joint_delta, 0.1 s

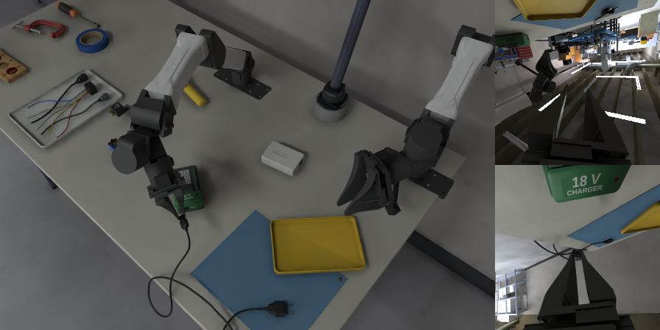R joints 18 50 47 51 57 -32, 575 -59 891, 26 65 -71, -87 47 11, 12. L joints -4 -41 160 -17 56 -26, 368 243 955, 85 -50 -16, 53 78 34, 31. Camera 847 389 1713, -46 -40 -79, -62 78 -3

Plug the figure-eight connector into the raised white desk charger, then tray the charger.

R494470511528452571490 L530529500441458413500
